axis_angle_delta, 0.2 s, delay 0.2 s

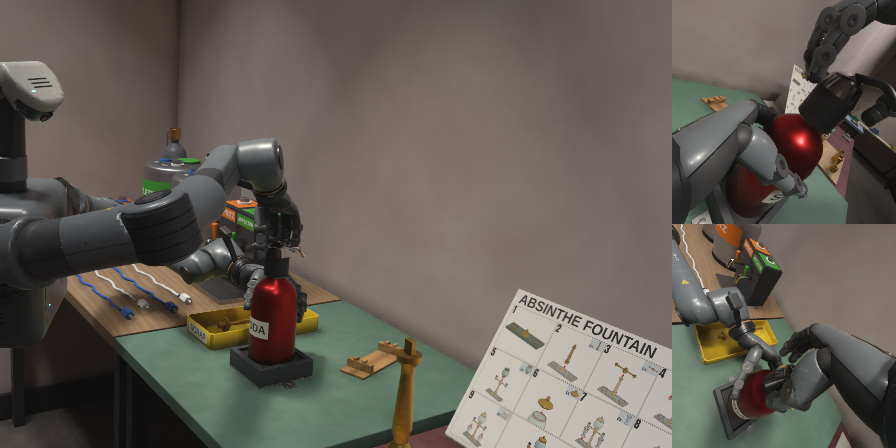R 521 65 261, -1 1 -100, 48 88 0, 62, tips 17 8 124, 27 86 125, 6 86 125, -16 86 121. L 536 59 145, -1 -95 -31, -100 1 -1, 87, tips 16 6 123, 28 -97 124, 6 -97 125, -17 -97 122. Base. Camera 377 -1412 681, 18 96 -24, 98 -16 7

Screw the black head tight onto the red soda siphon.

right position: 0.3 0.3 0.0; rotation: -0.01 0.01 -1.00 16.7; gripper: 6.2; thumb: 0.0 -0.2 0.0; index: 0.0 0.0 0.0; middle: 0.0 0.0 0.0; ring: 0.0 0.0 0.0
left position: 0.1 0.0 0.0; rotation: 0.30 0.95 0.10 0.3; gripper: 7.2; thumb: 0.2 -3.7 0.2; index: 0.0 2.2 0.1; middle: -0.1 1.6 -0.1; ring: -0.1 0.7 0.1
base: 0.0 0.0 0.0
